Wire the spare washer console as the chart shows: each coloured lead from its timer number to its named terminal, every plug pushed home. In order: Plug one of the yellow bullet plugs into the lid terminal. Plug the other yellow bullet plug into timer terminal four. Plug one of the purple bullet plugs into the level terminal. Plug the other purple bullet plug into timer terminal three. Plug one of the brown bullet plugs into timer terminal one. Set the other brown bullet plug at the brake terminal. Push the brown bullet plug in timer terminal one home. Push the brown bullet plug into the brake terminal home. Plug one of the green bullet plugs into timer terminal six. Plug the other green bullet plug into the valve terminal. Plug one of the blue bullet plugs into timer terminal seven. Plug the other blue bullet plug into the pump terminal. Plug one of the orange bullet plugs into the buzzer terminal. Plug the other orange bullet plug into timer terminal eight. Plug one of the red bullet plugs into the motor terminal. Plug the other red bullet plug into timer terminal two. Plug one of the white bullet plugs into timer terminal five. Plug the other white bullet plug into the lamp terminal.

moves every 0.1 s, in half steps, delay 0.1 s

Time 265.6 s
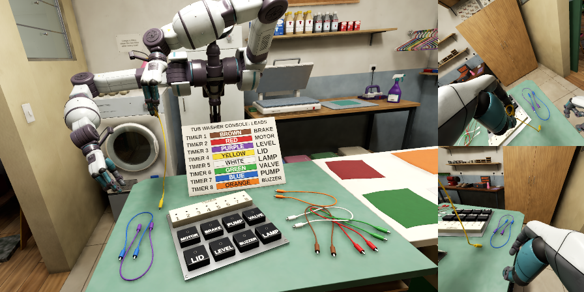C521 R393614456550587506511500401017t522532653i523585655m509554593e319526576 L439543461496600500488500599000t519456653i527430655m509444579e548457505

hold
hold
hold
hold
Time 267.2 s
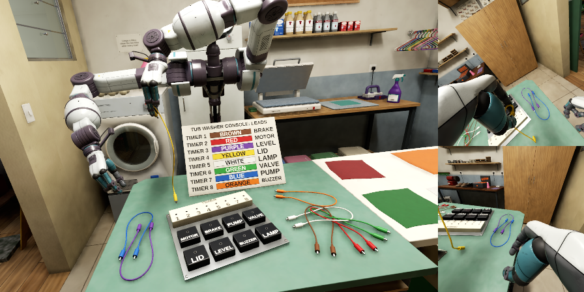C521 R393615456549587505511500401017t522532653i523585655m509554593e319526576 L438543461496600500488500599000t519456653i527430655m509444579e548457505

L500486500e502494504
L502496500
hold
R500500500 L500500500
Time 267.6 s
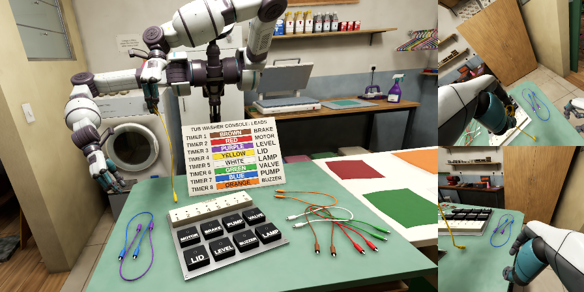C521 R393615456549587505511500401017t522532653i523585655m509554593e319526576 L439541461496600499488500599000t519456653i527430655m509444579e548455506

hold
hold
hold
L498500502
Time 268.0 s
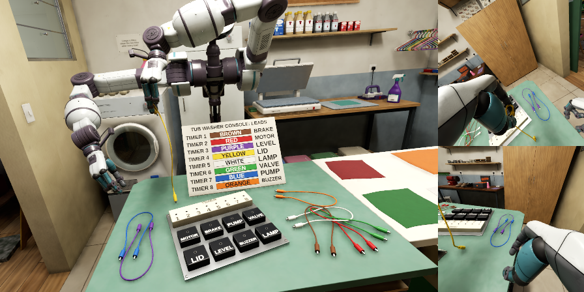C521 R393615456549587505511500401017t522532653i523585655m509554593e319526576 L438541461496600500488500599000t519456653i527430655m509444579e548455506

hold
hold
hold
R512502501496502494500
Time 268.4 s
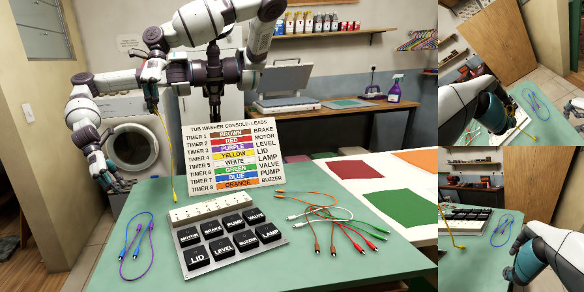C521 R393615456549587505511500401017t522532653i523585655m509554593e319526576 L438541461496600500488500599000t519456653i527430655m509444579e547455506

R530506502491506489500
R552514505483510483500
R572518506477512475500
R570518508477512475500
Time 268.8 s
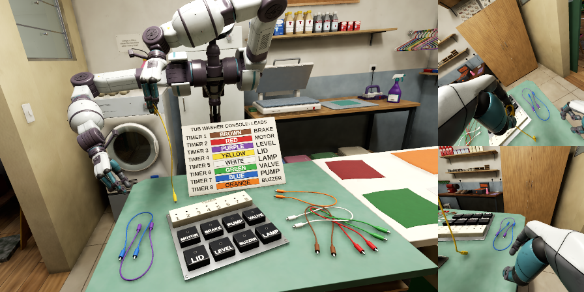C521 R399616456556583497507492401017t522532653i523585655m509554593e319526575 L438541461496600500488500599000t519456653i527430655m509444579e547455506

R556516505481510481500
R548514505483510485500
R550512505485510487500e510506466
R552514505483510487500e510512458
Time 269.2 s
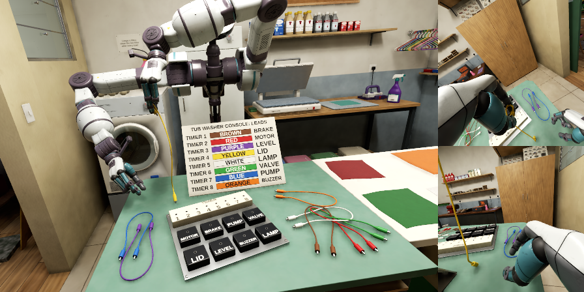C521 R413619456567572481497477403017t522532653i523585655m509554593e320526569 L438541461496600500488500599000t519456653i527430655m509444579e547455506

R574522504477510481500e522522425
R594530505473512479500e536538398
R588530503477510483500e537546408
R570528504485508489500e532550436
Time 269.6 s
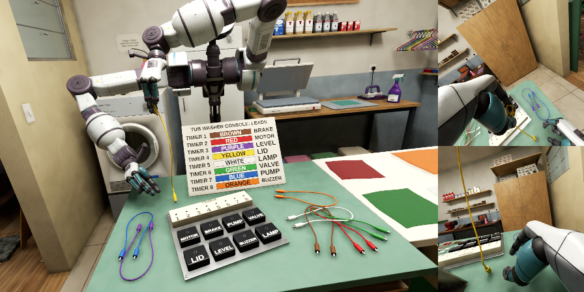C521 R428622457573559465486463408017t522532653i523585655m509554593e324531555 L438541462496600499488500599000t519456653i527430655m509444579e547455506

R548522503e520540463
R532516504e513528479 L500498504
R518508501
R510504501
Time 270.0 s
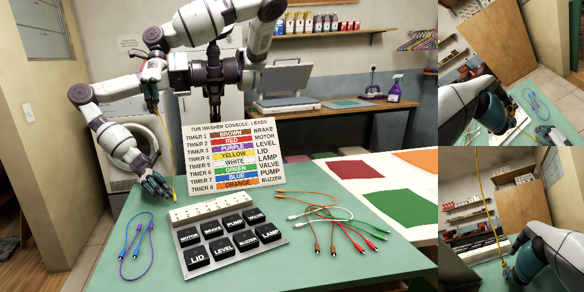C521 R440627457574553459481458411017t522532653i523585655m509554593e329539545 L438541461496600500488500599000t519456653i527430655m509444579e548456506

hold
hold
hold
R500500500
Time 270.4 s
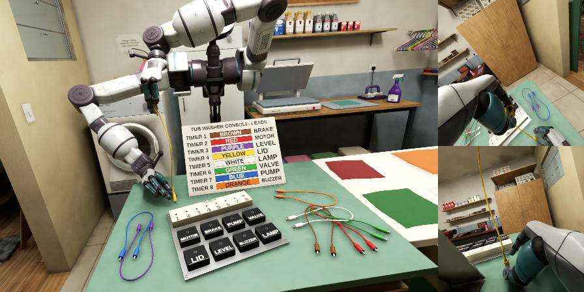C521 R441628457574553459481458411017t522532653i523585655m509554593e330540544 L438541461496600500488500599000t519456653i527430655m509444579e548455506

hold
hold
hold
R506500500496500498500t500502500i500499500
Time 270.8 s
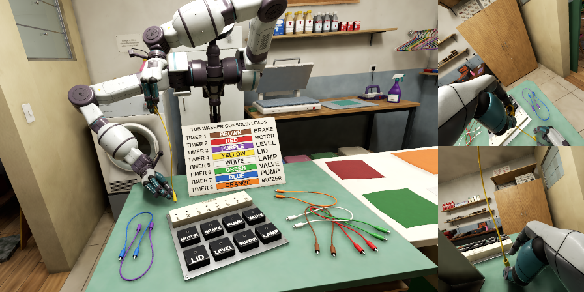C521 R441628457574553459481458411017t522532653i523585655m509554593e330540544 L438541461496600500488500599000t519456653i527430655m509444579e548455506

R512498501492500496500t500506500i500496500
R510500501i500495500
Rt500505500i501495500
Rt500505500i501495500
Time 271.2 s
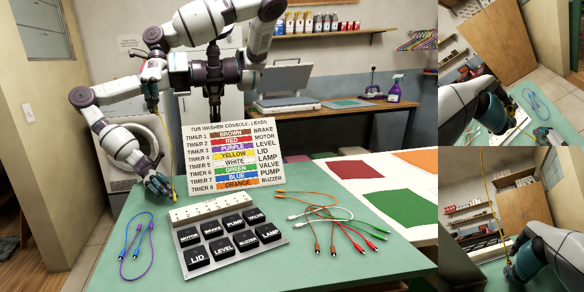C521 R443627457575550457480455413010t522537653i523581655m509554593e331542542 L438541461496600500488500599000t519456653i527430655m509444579e548455506

Rt500505500i501495500
Rt499505500i500495500
Rt499505500i500495500
Rt500505500i501495500
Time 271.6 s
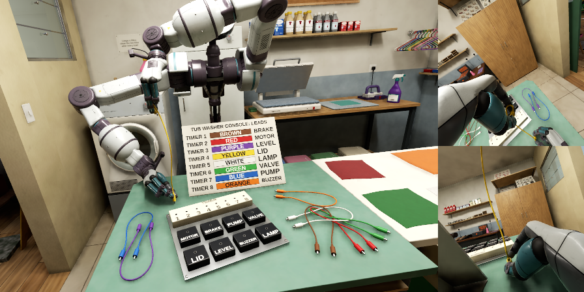C521 R443627457575550457480455413001t521543654i524575655m509554593e331542542 L438541461496600500488500599000t519456653i527430655m509444579e548455506

Rt500501499i500498499
Rt501508497i501492497m500500498
Rt502516494i502484494m500499496
Rt503521493i504480493
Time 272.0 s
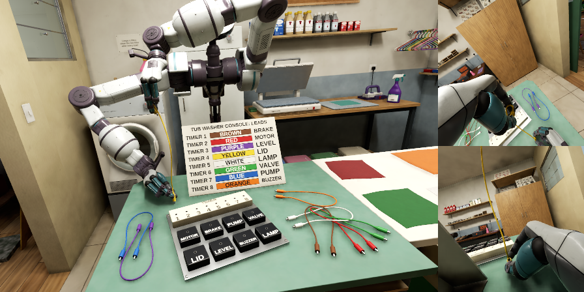C521 R443627457575550457480455413000t521545653i524573655m509554592e331542542 L438541461496600500488500599000t519456653i527430655m509444579e548455506

Rt502520493m500500496
Rm500500496
Rt502519493m500500496
Rm500500496
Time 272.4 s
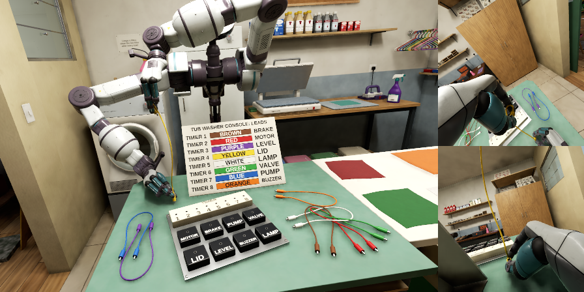C521 R443627457575550457480455413000t521546653i526572655m509554587e331542542 L438541461496600500488500599000t519456653i527430655m509444579e548455506

hold
Rt503518493m500500496
hold
Ri502480492m500501497
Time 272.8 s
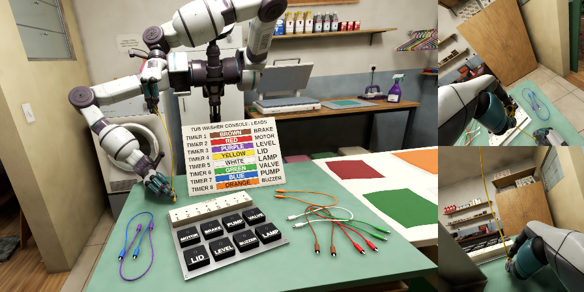C521 R443627457575550457480455413000t521546652i526572655m509554582e331542542 L438541461496600500488500599000t519456653i527430655m509444579e548455506

hold
hold
R498500500t504519494m500501498
hold
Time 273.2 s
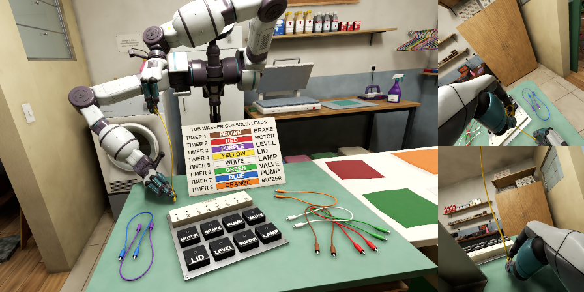C521 R443627457575550457480455413000t521546652i526572655m509555580e331542542 L438541461496600500488500599000t519456653i527430655m509444579e548455506

hold
hold
hold
R500496500 L508508494500500502500
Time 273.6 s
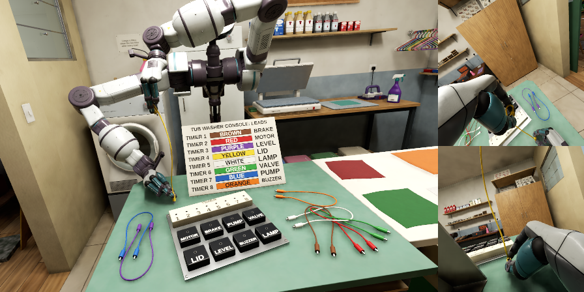C521 R442627457575550457480455413000t521546653i526572655m509555578e331542543 L438541461496600500488500599000t519456653i527430655m509444579e548455506

R500490500 L519520487500500506500
R502476500 L537538476497500512500
R502462498 L554552465497502518500e573538486
R500436498 L566564458497502522500e591552485
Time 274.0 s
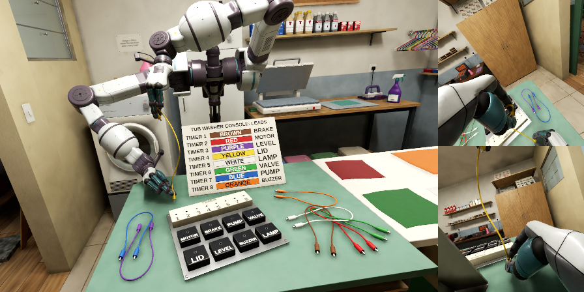C521 R442624457575550457480455413000t521546653i526572655m509555578e330541544 L443547458490599498489500599000t519456653i527430655m509444579e553459504

R500410498502498500500 L570568456497500524500e595560487
R497394488504494502500 L572576456499500524500e601570489
R491384473508488502500 L570576456497500524500e601580493
R485398451516480507500 L568582458497500522500e592588495
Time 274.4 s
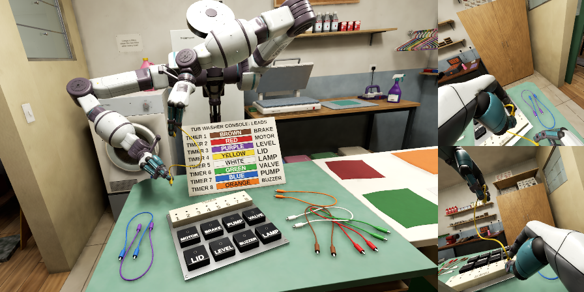C521 R442604455576552460483457411000t521546653i526572655m509555578e325532552 L457562448473596497489500599000t519456653i527430655m509444579e573471502

R480410427519472511500t505519493 L562576459497500522500e584580503
R480442427519470511500 L550568467499500518500e564570503
R481474439517474511500 L537556476499500512500e544558502
R481490447513480511500 L529546480497500510500e536548504
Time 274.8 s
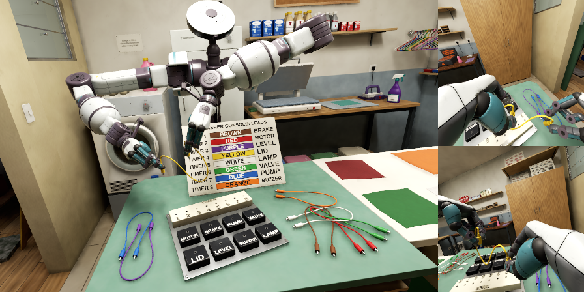C521 R438589441577563486506471405000t523546653i526572655m509555578e324526555 L470578440459591496489500599000t519456653i527430655m509444579e593490502

R481492449513480511500 L527542483497500510500
R482494433515472515500 L533558480497500512500
R479498411521464521500 L539584474499500514500e542584506
R479506399523462525500 L540600472499500512500e536588506
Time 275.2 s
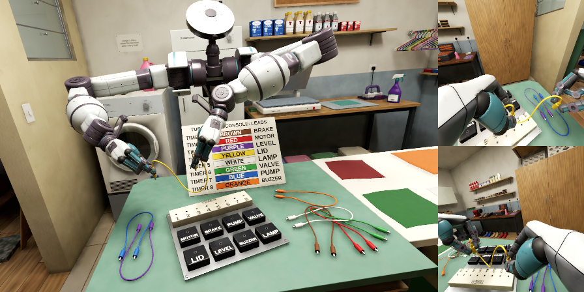C521 R433588428570571509528485405000t523546653i526572655m509555578e330530541 L476591436452588495490500599000t519456653i527430655m509444579e601504503

R481508401519462525500 L533598476499500510500e528586505
R484516431513472521500 L519588487e516578503
R490520467505486512500 L508572496498500504500e504564500
R494512492500496506500 L500548502e500544500
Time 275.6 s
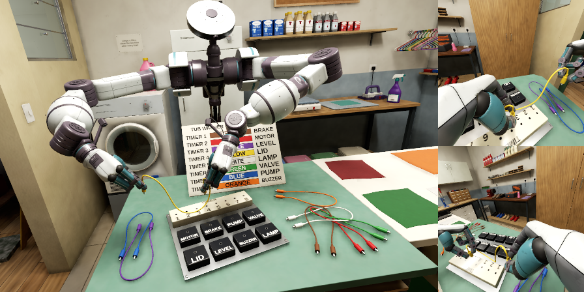C521 R430591413556577530548499412000t523546653i526572655m509555578e340531524 L480608432448585495490499599000t519456653i527430655m509444579e604517503

L500536506e498534500
L500524502e498522500
R500502498 L502516498
L500508498
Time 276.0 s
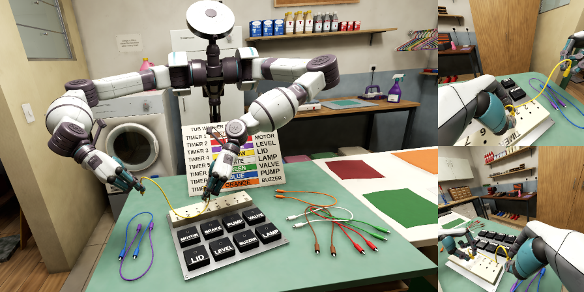C521 R429592414554578530549500413000t523546653i526572655m509555578e342530522 L480615433447585494490500599000t519456653i527430655m509444579e604524503

hold
hold
L500500502
hold
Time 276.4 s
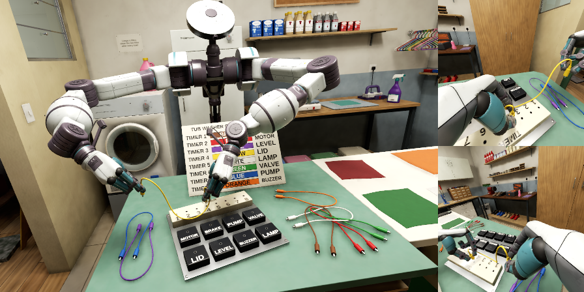C521 R429592413554578530549500413000t523546653i526572655m509555578e342531521 L480616432447585494490500599000t519456653i527430655m509444579e604525503

hold
hold
L500500498
hold
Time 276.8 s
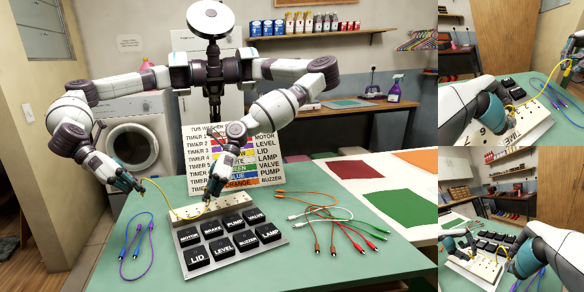C521 R429593413554578530549500413000t523546653i526572655m509555578e342531522 L480616432447585494490500599000t519456653i527430655m509444579e604525503

L500500500
hold
hold
L502504500504500502500
L502510502508500504500
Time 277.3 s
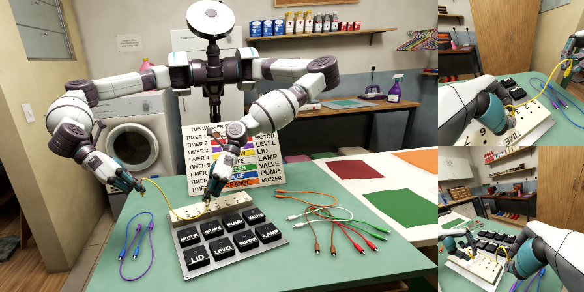C521 R429592413554578530549500413000t523546653i526572655m509555578e342531522 L480616432447585495490500599000t519456653i527430655m509444579e604525503

L502512502510500507500
L504512502510500505500
L502510502506500502500
L500510500
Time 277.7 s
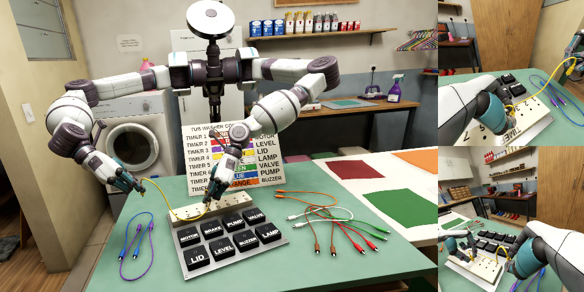C521 R429592413554578530549500413000t523546653i526572655m509555578e342531522 L481618433444583500490493599000t519456653i527430655m509444579e604525503

L500514500
L500514500
hold
L500508500
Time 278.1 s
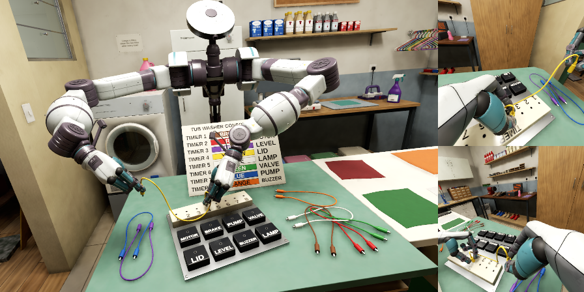C521 R429592414554578530549500413000t523546653i526572655m509555578e342531522 L481620433444583500490493599000t519456653i527430655m509444579e604527503

hold
hold
Lt504477492i502523491
Lt505475491i503525489
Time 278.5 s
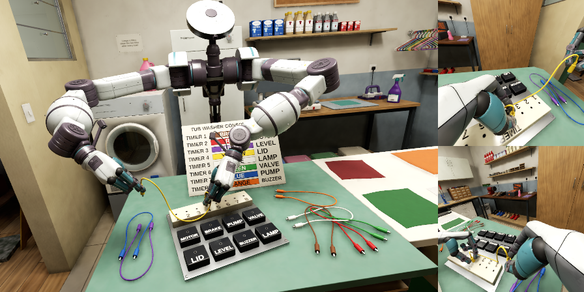C521 R429593413554578530549500413000t523546653i526572655m509555578e342531522 L481620433444583500490493599000t519456653i527430655m509444579e604527503

Lt505474491
L500506500502500500500t506474490i505526489
hold
hold
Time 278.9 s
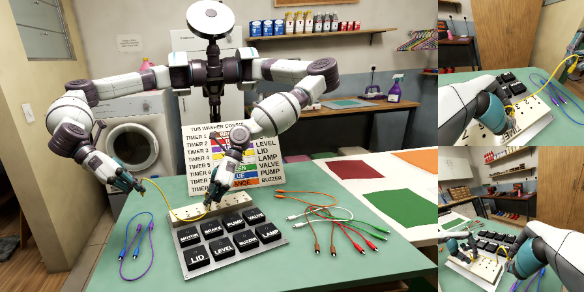C521 R429593413554578530549500413000t523546653i526572655m509555578e342531522 L481620433444583501490492599000t518456653i524431655m509444579e604527503

hold
L500510500
L500514500e496502498
L500516500
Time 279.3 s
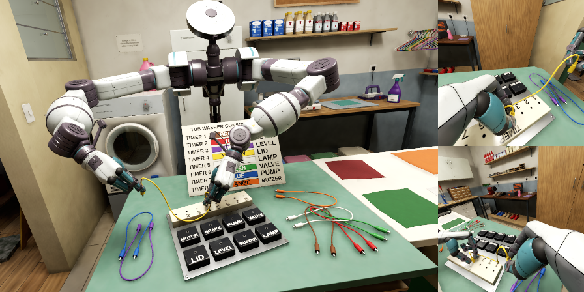C521 R429592414554578530549500413000t523546653i526572655m509555578e342531522 L481620433443582501490492599000t519456653i525431655m509444579e604527503

L500518500
L500522500
L500524500
L500520500
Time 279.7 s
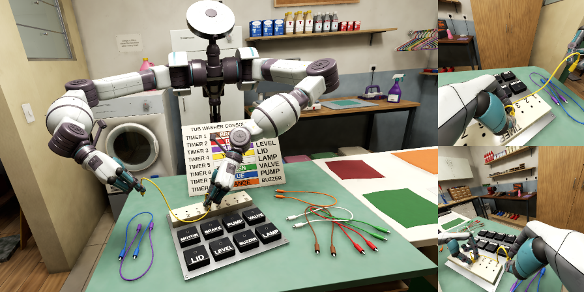C521 R429593414554578530549500413000t523546653i526572655m509555578e342531522 L481622433443582501490492599000t519456653i525431655m509444579e603528503

R500500498 L500522502
hold
L500522500
hold
hold
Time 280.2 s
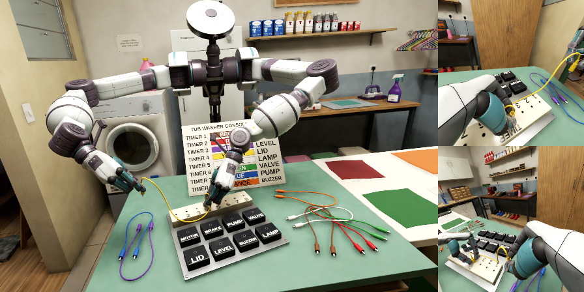C521 R429592414554578530549500413000t523546653i526572655m509555578e342531522 L481622433443582501490492599000t519456653i525431655m509444579e603528503

R500488496 L500514500t504477492i503522491m500500501
R504472492 L500506500500500500500t503491497i500506496m500501506
R523460477500506500500 L500504500t502508500i498489499m500502510
R546458460500512500500 Lt503514501i498483500m500501507
